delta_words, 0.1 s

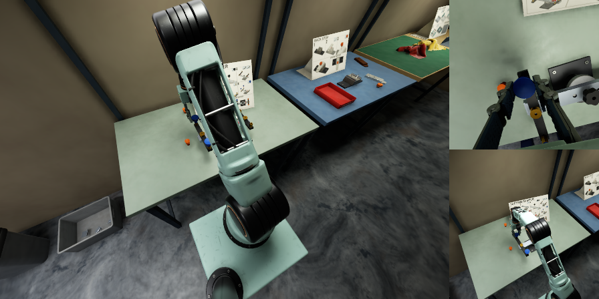R -161 562 608, 0 100 0, 91 0 41, 36. Base. Head -27 55. Camera 719, 0 82 57, 100 0 0

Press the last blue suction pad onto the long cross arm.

R down 8 tipaway 0 close 36 B500500500 E500500
